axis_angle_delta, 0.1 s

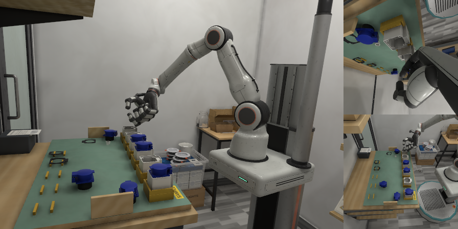R 488 -322 179, 89 44 12, -11 46 -88, 3, tips 24 48 155, 26 85 156, 9 62 106, -14 57 94, -30 55 84. Base. Camera 829 684 380, -48 -85 -19, -87 48 5

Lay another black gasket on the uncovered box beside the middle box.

position: 2.9 -2.2 0.0; rotation: -0.83 -0.30 0.47 21.3; gripper: 0.3; thumb: 0.0 0.0 -0.1; index: 0.0 0.0 0.0; middle: 0.0 0.0 0.0; ring: 0.0 0.0 0.1; little: 0.0 0.0 0.0
base: 0.0 0.0 0.0
